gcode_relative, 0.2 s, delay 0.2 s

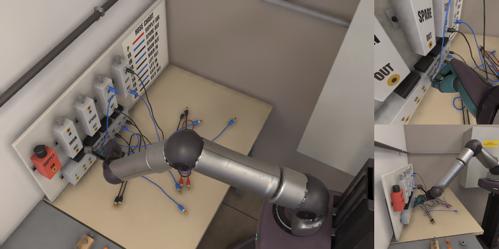R 753 -118 93, 64 -5 -77, -7 -100 0, 0, tips 15 41 125, 16 52 126, 7 44 67, -10 40 60, -21 40 53. Base. Camera 245 507 1280, 16 -57 -80, -96 -27 0

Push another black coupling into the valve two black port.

M100 (middle) 0.0 1.0 -0.4
M100 (ring) 0.0 0.7 -1.2
